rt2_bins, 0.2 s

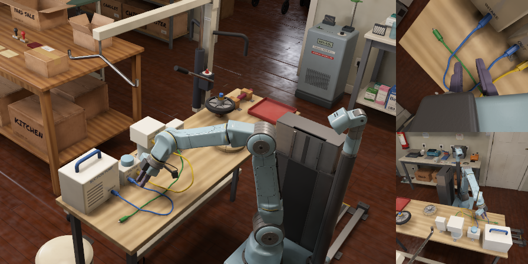R 349 -393 101, 45 -25 -86, -49 -87 0, 24. Base. Camera 1273 532 1174, -67 -50 -54, -62 78 6

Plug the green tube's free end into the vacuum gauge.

0 161 135 109 129 127 168 170 128 128 128
